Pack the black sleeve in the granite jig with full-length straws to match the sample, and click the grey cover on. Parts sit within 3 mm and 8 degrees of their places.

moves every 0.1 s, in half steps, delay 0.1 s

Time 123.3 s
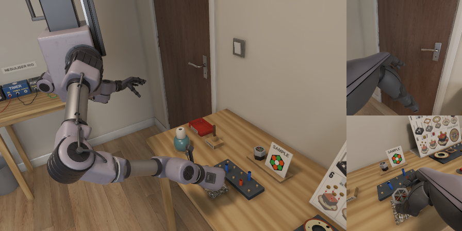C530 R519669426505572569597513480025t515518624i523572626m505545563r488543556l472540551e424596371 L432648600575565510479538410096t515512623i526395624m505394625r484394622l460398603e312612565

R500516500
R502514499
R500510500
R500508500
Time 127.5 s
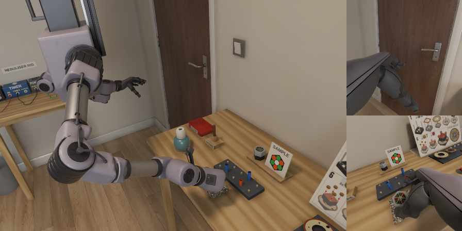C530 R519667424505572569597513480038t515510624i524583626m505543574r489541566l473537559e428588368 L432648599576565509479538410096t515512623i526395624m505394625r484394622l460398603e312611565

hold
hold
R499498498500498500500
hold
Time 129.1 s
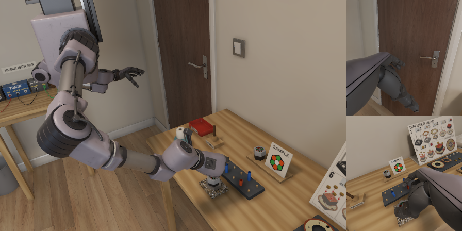C530 R519647424504572569597513480038t515510624i524583626m505543574r489541566l473537559e429567367 L432630600575565509479538410096t515512623i526395624m505394625r484394622l460398603e312593565

R500474500e493472500 L500476500e502466499
hold
L500498500
hold
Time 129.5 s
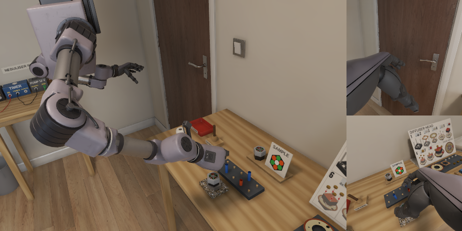C530 R519643424504572569597513481038t515510624i524583626m505543574r489541566l473537559e428564367 L432626600575565510479538410096t515512623i526395624m505394625r484394622l460398603e312589565

hold
hold
hold
hold
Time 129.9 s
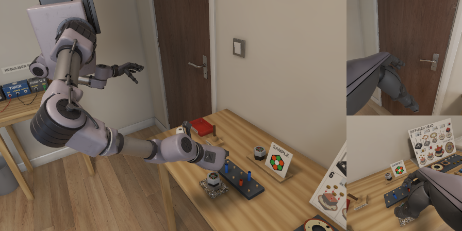C530 R519643424504572569597513480038t515510624i524583626m505543574r489541566l473537559e429564367 L432625600575565510479538410096t515512623i526395624m505394625r484394622l460398603e312589565

hold
hold
hold
hold
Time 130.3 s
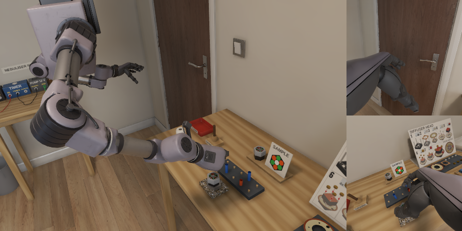C530 R519643424504572569597513480038t515510624i524583626m505543574r489541566l473537559e429564367 L432625600575565510479538410096t515512623i526395624m505394625r484394622l460398603e312589565

hold
hold
hold
hold
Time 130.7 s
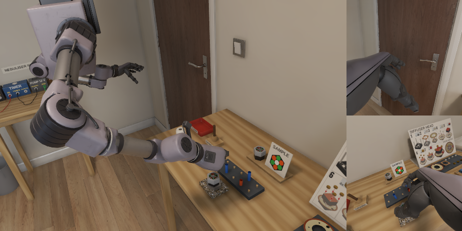C530 R519643424504572569597513480038t515510624i524583626m505543574r489541566l473537559e429564367 L432625600575565510479538410096t515512623i526395624m505394625r484394622l460398603e312589565

done
